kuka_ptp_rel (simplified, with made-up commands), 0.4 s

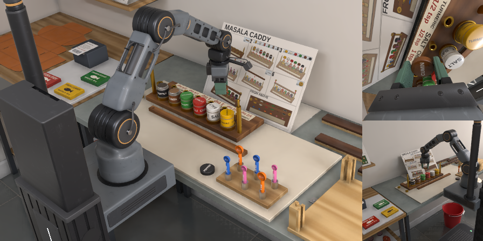R joints -4 36 90 0 54 59, 566 36 125, 1 0 -100, -81 -58 0, 47. Torso joints 504. Base. Camera -668 -1101 1096, 56 62 -55, 70 -71 -9

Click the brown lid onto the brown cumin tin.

PTP_REL {A1 -10.75, A2 -3.71, A3 5.33, A4 -0.08, A5 -1.63, A6 10.80}
GRIP(37.2)
